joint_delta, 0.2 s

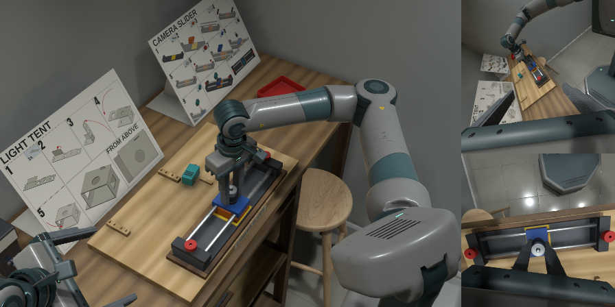R joints 79 72 -78 116 -93 93 -114, 502 -431 895, 0 0 -100, 38 93 0, 31. L joints 72 29 -36 110 -74 88 -48, 528 17 1152, -8 -78 -62, -81 41 -41, 128. Torso joints 649. Base. Camera 92 439 1983, 31 -65 -70, -90 -43 0

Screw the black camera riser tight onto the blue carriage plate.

R491499510499499504869469 B500500500
